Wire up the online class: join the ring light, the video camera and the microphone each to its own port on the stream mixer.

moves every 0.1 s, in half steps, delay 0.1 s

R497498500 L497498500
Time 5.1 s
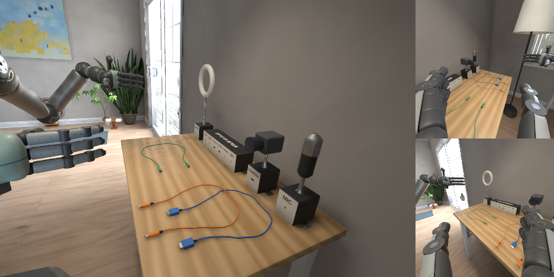C520 R430537342528507596596496472126t500425645i523574647m500574647r477574647e353578256 L414526465579507438438503421126t500576645i523426647m500426647r477426647e305570491

B504500495
B514499484
B527497469
B540496454
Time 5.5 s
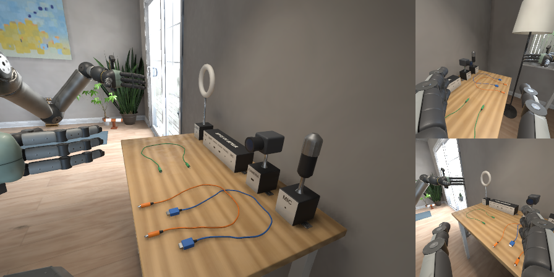C520 R433536338533507594595496468126t500425645i523574647m500574647r477574647e354578256 L422525461576506435435504424126t500576645i523426647m500426647r477426647e317570492

B550495443
B556494436
B557493434
B554493436
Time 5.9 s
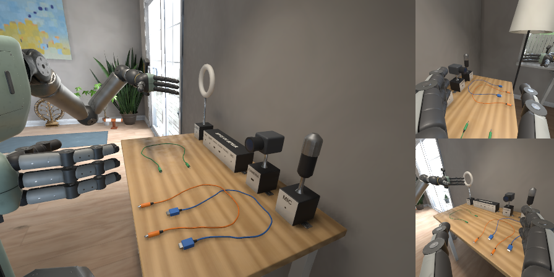C520 R451537320549507587587496451126t500425645i523574647m500574647r477574647e356578254 L464526443562507422422503438126t500576645i523426647m500426647r477426647e364570493

B550493441
B542495451
B532497463
R496498501 B518498478
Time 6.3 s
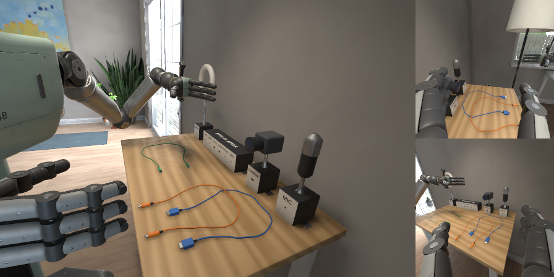C520 R461537302562507578578496438126t500425645i523574647m500574647r477574647e357578252 L493526421549507413413503451126t500576645i523426647m500426647r477426647e402570487

hold
hold
hold
hold
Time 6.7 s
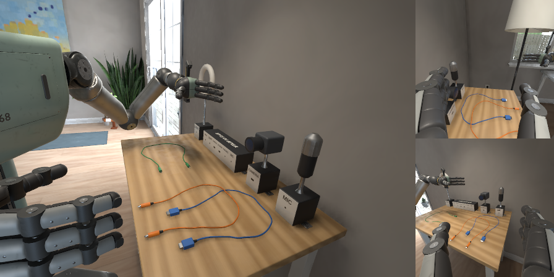C520 R460537300563506577578496437126t500425645i523574647m500574647r477574647e357578251 L493525420548507413412504452126t500576645i523426647m500426647r477426647e405570486

R506502498
hold
hold
hold
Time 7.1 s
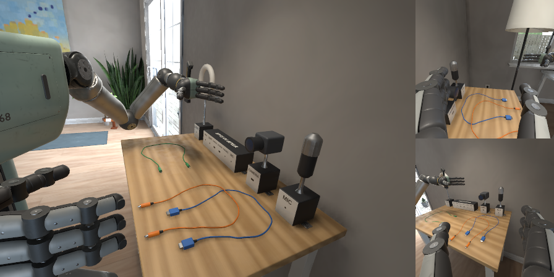C520 R461537300563507577578496437126t500425645i523574647m500574647r477574647e357578251 L495526420548507413412503452126t500576645i523426647m500426647r477426647e405570486

hold
hold
Li500499500r500499500
Li500493497r500493497
Li500486493r500486493
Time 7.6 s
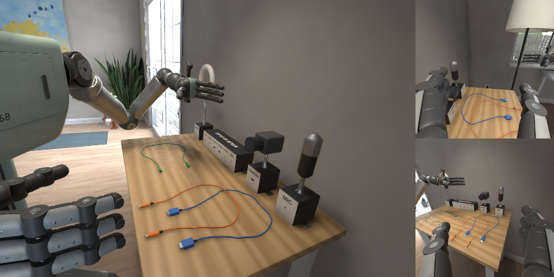C520 R461537300563507577578496437126t500425645i523574647m500574647r477574647e357578251 L494526420548507413412503452126t500576645i523424646m500426647r477424646e405570486

Li500482490r500482490
Li500479486r500479486
Li500484489r500484489
Li500490492r500490492
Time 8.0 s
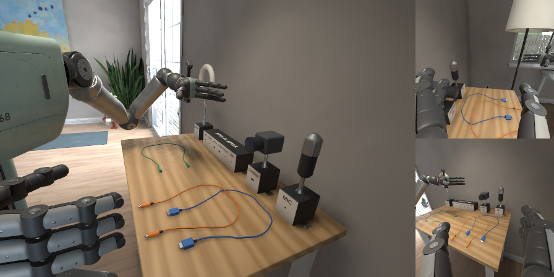C520 R461537300563507577578496437126t500425645i523574647m500574647r477574647e357578251 L494526420548507413412503452126t500576645i523403633m500426647r477403633e405570486

Li500495496r500495496
hold
L497500502502500496500t500497500m500503500
L496508505509502489500t500494500m500506500
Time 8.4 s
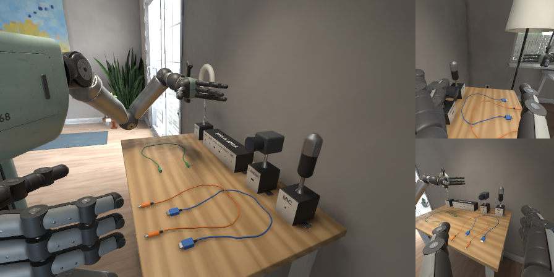C520 R461537300563507577578496437126t500425645i523574647m500574647r477574647e357578251 L494526420548507413412505452126t500575645i523398629m500427647r477398629e405570486

L494514509518504480500t500491500m500509500
L492520510525506473500t500489500m500510500
L490526514530508466500t500490500m500511500
L490530517536510460500t500492500m500511500e475472530
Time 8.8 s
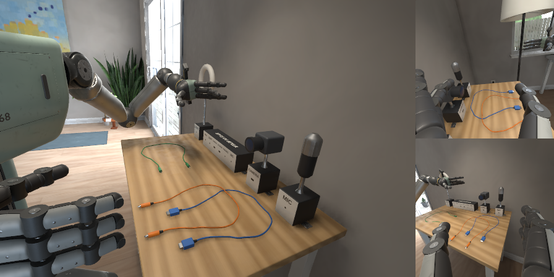C520 R461537300563507577578496437126t500425645i523574647m500574647r477574647e357578251 L493531422546513412414530459108t500564645i523398629m500438647r477398629e402567489

L489534520538512454500t500494500m500511500e463456541
L488536521541516451500t500494500m500511500
L486538522543518450500t500494499m500511499
L488538521541518451500t500493499m500511495
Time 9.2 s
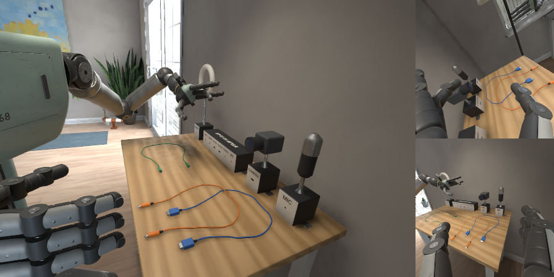C520 R461537300563507577578496437126t500425645i523574647m500574647r477574647e357578251 L491539427544524413429568483088t500557646i523398629m500451647r477398629e395559497

L489538520540520450500t500492499m500512491
L488538521540524450500t500492500m500511487
L488538521541526451500t500491498m500511488
L488538521540526452500t500491495m500510492
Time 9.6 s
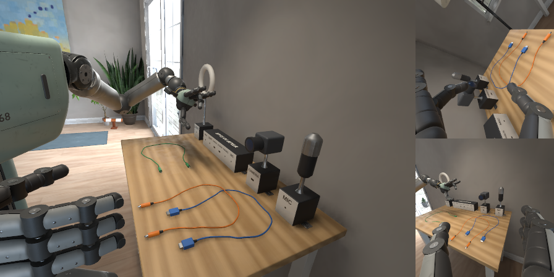C520 R461537300563507577578496437126t500425645i523574647m500574647r477574647e357578251 L488548432540535415459589518065t500549645i523398629m500467634r477398629e392552501

L488538521540528452500t500490492m500510496
L489538522538530454500t500491489m500510499
L491538521537532455500t500490488m500505500
L489538520535532453500t500490491m500505500
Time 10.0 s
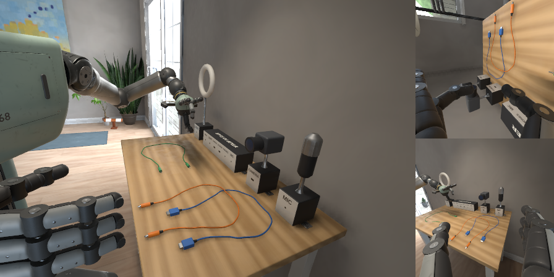C520 R461537300563507577578496437126t500425645i523574647m500574647r477574647e357578251 L486557437536546419499587549041t500536634i523398629m500477631r477398629e390546504

L489538520535534453500t500491495m500504500
L488538521537536455500t500493498
L488536521535538456500t500494500
L488538521535540456500t500493500
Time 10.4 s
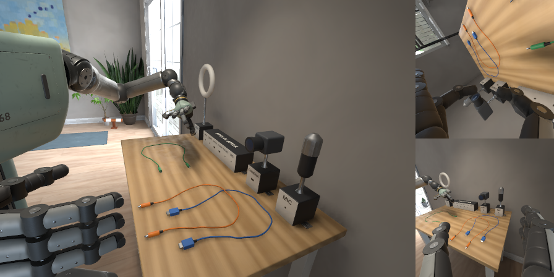C520 R461537300563507577578496437126t500425645i523574647m500574647r477574647e357578251 L484566442532556423542564564029t500527629i523398629m500481631r477398629e389541506

L489538520534540459500
L488538518533542460500
L488538518530542462500t500500499m500502499
L490536517527542466500t500497498i500503503m500508496r500503503
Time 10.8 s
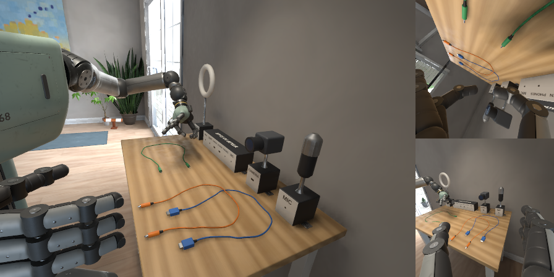C520 R461537300563507577578496437126t500425645i523574647m500574647r477574647e357578251 L481576446527565429576530557023t500522629i523398629m500481631r477398629e389535508

L494540512525536473500t500499500i500500499m500499500r500500499e510466508
L497552502522526482500e512466506
L499560496519516492500t500499501i500499499m500496502r500499499e519462506
L503554490513506498500m500498501
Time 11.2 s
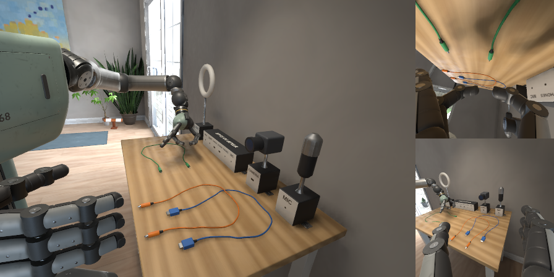C520 R461537300563507577578496437126t500425645i523574647m500574647r477574647e358578251 L481587448522573436590510542022t500521629i523401632m500482630r477401632e392527509

L502544489511502502500i500498498r500498498
L500534490507500503500i500497497r500497497
L500524493504500502500i500497497r500497497
hold
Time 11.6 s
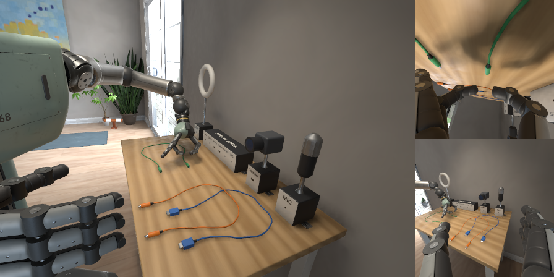C520 R461537300563507577578496437126t500425645i523574647m500574647r477574647e358578251 L482595446520577440590509542022t500521629i523401632m500481631r477401632e397520509

hold
hold
hold
hold
L497496500
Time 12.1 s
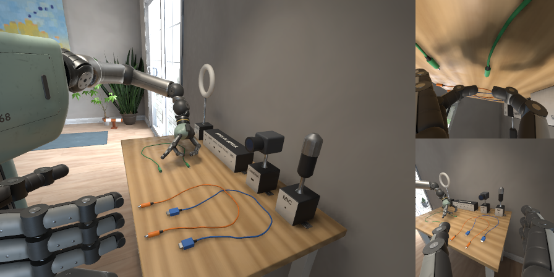C520 R461537300563507577578496437126t500425645i523574647m500574647r477574647e358578251 L482596446520577440590509542022t500521629i523400632m500481631r477400632e397519509

hold
hold
L498514497504500502500
L500532493507500503500
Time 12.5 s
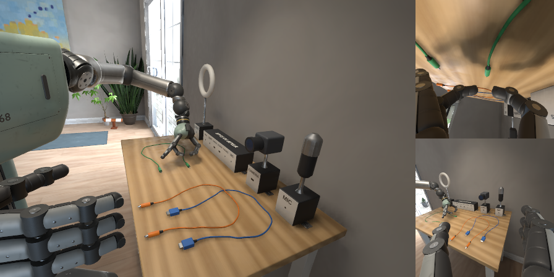C520 R461537300563507577578496437126t500425645i523574647m500574647r477574647e358578251 L482597445520578441590509542022t500521629i523400632m500481631r477400632e399517509

L500536493507500503500e546424492
L498534494504500502500
L498526497503500500500
L496518498
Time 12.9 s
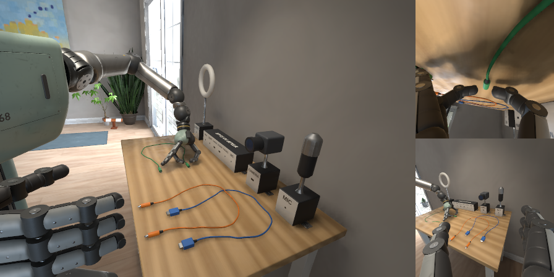C520 R461537300563507577578496437126t500425645i523574647m500574647r477574647e357578251 L482604445518581444590509542022t500521629i523400632m500481631r477400632e407505507

L499508498
Li500497497
L497502500
Li500497497
Lt500499501m500502500r500497497
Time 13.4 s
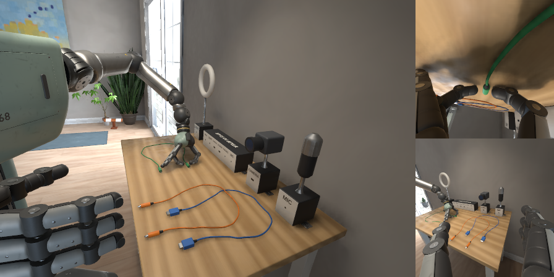C520 R461537300563507577578496437126t500425645i523574647m500574647r477574647e357578251 L482605444519581444590509543021t500520628i523399631m500481631r477400632e408505507

Lt500496501i500498498m500505500
hold
Lt500496501m500505500r500497497
Lt500497500m500505500
Lt500497500m500505500
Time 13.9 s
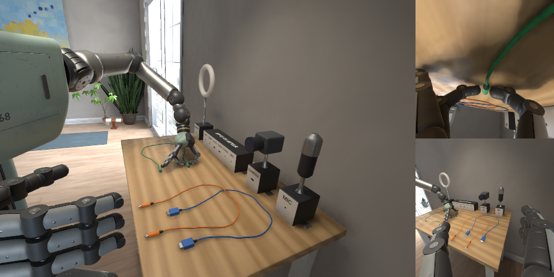C520 R461537300563507577578496437126t500425645i523574647m500574647r477574647e357578251 L482605444519581444590509542011t500516629i523399631m500487631r477401632e408505507

Lt500497500m500505500
Lt500497501m500505500
Lt500501500m500501499
Lt500499499i500500499m500504497r500498498
Lt500497498i500503503m500507495r500502502
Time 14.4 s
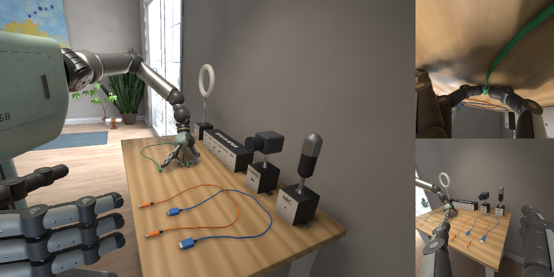C520 R461537300563507577578496437126t500425645i523574647m500574647r477574647e357578251 L482605444518581444590509542007t500515629i523400631m500490631r477401632e408505507

Lt500497498i500506505m500506496r500505504
Lt500496498i500508506m500507497r500506505
Lr500506504
Lr500505504
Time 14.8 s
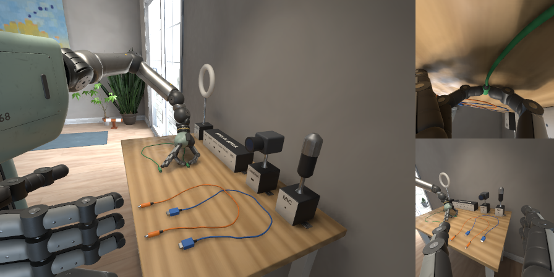C520 R461537300563507577578496437126t500425645i523574647m500574647r477574647e357578251 L482605444518581444590510542006t500515628i523401632m500491630r477406636e409504507

hold
hold
L500480500500498500500t500491495m500514491r500498498
L502460499500492500500t500485491m500522484
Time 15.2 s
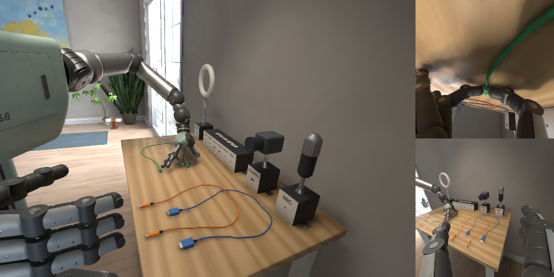C520 R461537300563507577578496437126t500425645i523574647m500574647r477574647e357578251 L482605444517581444590510543006t500515628i523403634m500491630r477411640e408505507

L509456491498480504500t500483489i500507504m500525480r500501500
L515464487494468509500t500486491i500507504m500521485r500506504
L524468486489458512500t500489493i500507504m500517489r500507504
L530468484488452514500t500491495i500507504m500515491r500507504
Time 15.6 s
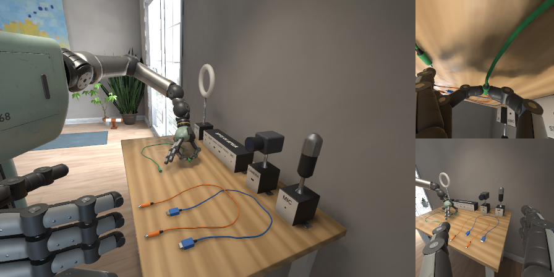C520 R461537300563507577578496437126t500425645i523574647m500574647r477574647e357578251 L485597442524580445580516558006t500514629i523412640m500491631r477413641e402510509

L532466483486448515500t500490494i500507504m500516490r500504502
L532466483483446514500t500488492i500507504m500519487r500503501
L532470483482444513500t500486491i500506503m500522485r500503501
L532476480481444508500t500484490m500524482
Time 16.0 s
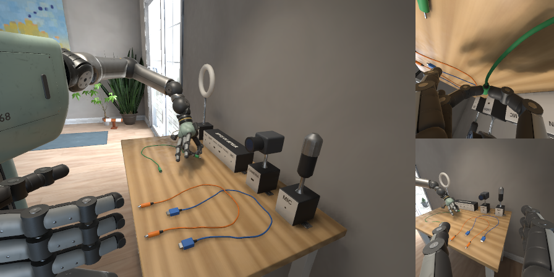C520 R461537300563507577578496437126t500425645i523574647m500574647r477574647e357578251 L493590439537577448549532581005t500514629i523420644m500491631r477419644e402511509

L531492481480446507500t500483488m500526479r500503501
L532504480477444506500t500481486m500528476
L532512480478446503500
L532512480478446501500
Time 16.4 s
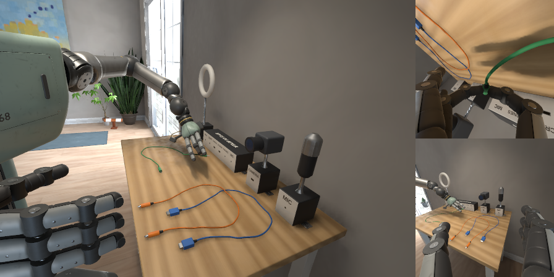C520 R461537300563507577578496437126t500425645i523574647m500574647r477574647e357578251 L501589435554571456510547588005t500514629i523422645m500491631r477422645e407505507

L527512483480450499500
L527510486482454498500
L529512489482462495500
L532518497485468496500e556488475
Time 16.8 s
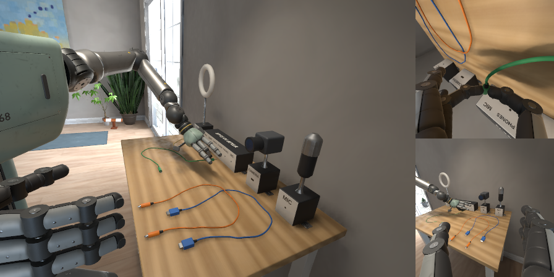C520 R461537300563507577578496437126t500425645i523574647m500574647r477574647e357578251 L508591432569565468480559578005t500514629i523422645m500491631r477422645e419501503

L535524507488476496500e559490469
L535524512489484495500t500483488m500526479e552490470
L526520513492490496500i500501500m500526480r500501501e538494478
L520514511493494497500t500486491i500503501m500521485r500503502e529496482
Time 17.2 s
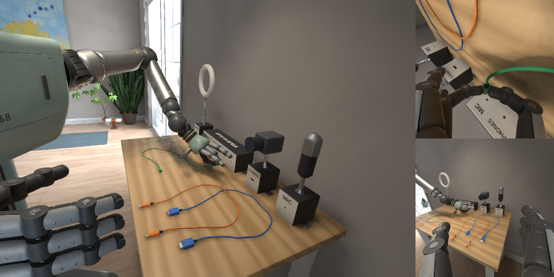C520 R461537300563507577578496437126t500425645i523574647m500574647r477574647e357578251 L516596434576560475470566568005t500514629i523422645m500491631r477422645e430499497

L509506506t500490493i500504502m500516489r500504502
Lt500491494i500502501m500515491r500502501
Li500499500
L497498500500498500500i500498499r500498499
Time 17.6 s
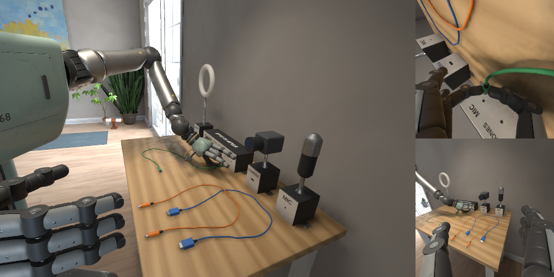C520 R461537300563507577578496437126t500425645i523574647m500574647r477574647e357578251 L518598435576559475469568566005t500514629i523425647m500491631r477425647e431499496

hold
hold
hold
L498498501
L500498503
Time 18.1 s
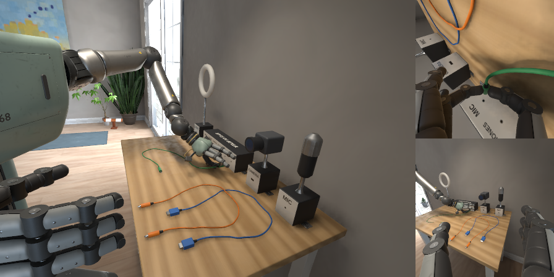C520 R461537300563507577578496437126t500425645i523574647m500574647r477574647e357578251 L518598435577559475469568566005t500514629i523424646m500491631r477423646e431499496

hold
hold
L498498501
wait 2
Lt500489493i500499499m500517489r500499499
L500496503500502500500t500488492m500518487
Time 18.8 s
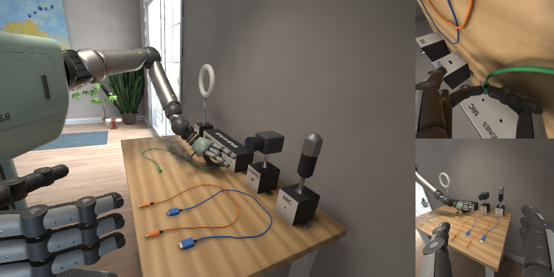C520 R461537300563507577578496437126t500425645i523574647m500574647r477574647e357578251 L518598436577559475469568566005t500514629i523424646m500491631r477423646e431499496

L502492506m500519487
L506492508502502499500i500499500
L506492508502502499500
L505492507500502500500
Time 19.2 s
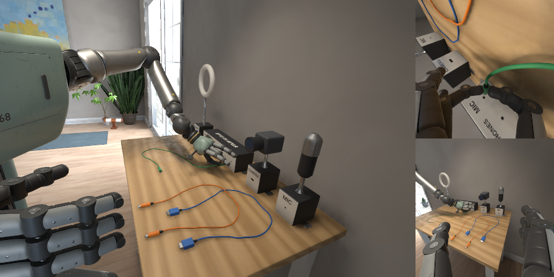C520 R461537300563507577578496437126t500425645i523574647m500574647r477574647e357578251 L520597437576559474470568567005t500514629i523422645m500491631r477422645e430498497

L505494507500502500500
L506494505
L508496504
L508496504
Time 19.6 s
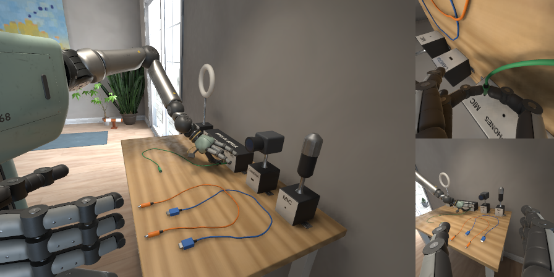C520 R461537300563507577578496437126t500425645i523574647m500574647r477574647e357578251 L521596438576559474471568567005t500514629i523422645m500491631r477422645e430498497

L505498504
L505498504
L505498504
L507498503
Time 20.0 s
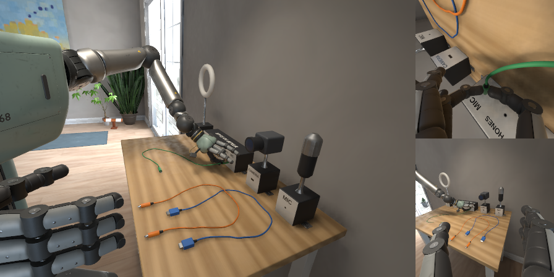C520 R461537300563507577578496437126t500425645i523574647m500574647r477574647e357578251 L523596439576559474471568567005t500514629i523422645m500491631r477422645e430497496

L505498504
L505498504
L505498504t500485490m500523483
L505498504t500483488m500526479
